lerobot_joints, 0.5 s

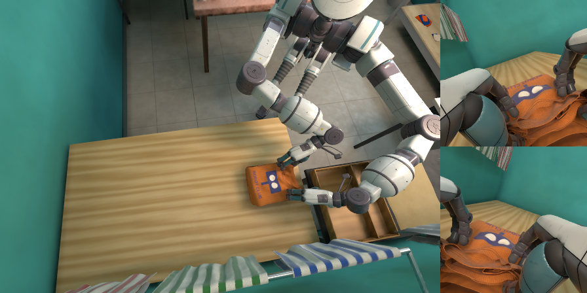R joints 128 -4 -99 91 40 -115 136, 761 221 852, 45 -5 -89, 64 -68 36, 32, tips 22 32 153, 30 84 154, 6 84 154. L joints 122 61 -92 81 142 -47 -49, 852 309 851, 2 -44 -90, -64 68 -35, 31, tips 21 -32 153, 30 -84 154, 6 -84 154. Torso joints 266. Base. Camera 1158 48 1814, -29 -16 -94, -55 83 3
{"right_j1.pos": 127.6, "right_j2.pos": -4.1, "right_j3.pos": -99.2, "right_j4.pos": 91.0, "right_j5.pos": 39.9, "right_j6.pos": -115.2, "right_j7.pos": 136.3, "right_grip.pos": 27, "right_thumb_x.pos": 21.5, "right_thumb_y.pos": 31.9, "right_thumb_z.pos": 152.8, "right_index_x.pos": 29.9, "right_index_y.pos": 84.0, "right_index_z.pos": 154.1, "right_middle_x.pos": 5.8, "right_middle_y.pos": 83.9, "right_middle_z.pos": 154.0, "left_j1.pos": 122.2, "left_j2.pos": 61.1, "left_j3.pos": -91.8, "left_j4.pos": 80.7, "left_j5.pos": 142.3, "left_j6.pos": -46.6, "left_j7.pos": -49.4, "left_grip.pos": 26, "left_thumb_x.pos": 21.4, "left_thumb_y.pos": -32.5, "left_thumb_z.pos": 152.6, "left_index_x.pos": 29.5, "left_index_y.pos": -84.1, "left_index_z.pos": 154.4, "left_middle_x.pos": 5.7, "left_middle_y.pos": -84.0, "left_middle_z.pos": 154.1, "t1.pos": 266.4, "forward.pos": 0.0, "left.pos": 0.0, "turn_left.pos": 0.0}

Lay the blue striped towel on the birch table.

{"right_j1.pos": 127.6, "right_j2.pos": -4.5, "right_j3.pos": -94.3, "right_j4.pos": 91.4, "right_j5.pos": 44.0, "right_j6.pos": -115.5, "right_j7.pos": 136.6, "right_grip.pos": 9, "right_thumb_x.pos": 22.6, "right_thumb_y.pos": 47.1, "right_thumb_z.pos": 149.8, "right_index_x.pos": 29.2, "right_index_y.pos": 76.6, "right_index_z.pos": 152.1, "right_middle_x.pos": 5.8, "right_middle_y.pos": 80.1, "right_middle_z.pos": 152.9, "left_j1.pos": 127.5, "left_j2.pos": 62.4, "left_j3.pos": -94.6, "left_j4.pos": 81.8, "left_j5.pos": 136.5, "left_j6.pos": -51.9, "left_j7.pos": -41.2, "left_grip.pos": 10, "left_thumb_x.pos": 22.1, "left_thumb_y.pos": -41.4, "left_thumb_z.pos": 151.6, "left_index_x.pos": 29.9, "left_index_y.pos": -79.1, "left_index_z.pos": 153.8, "left_middle_x.pos": 5.7, "left_middle_y.pos": -81.2, "left_middle_z.pos": 154.0, "t1.pos": 266.6, "forward.pos": 0.0, "left.pos": 0.0, "turn_left.pos": 0.0}
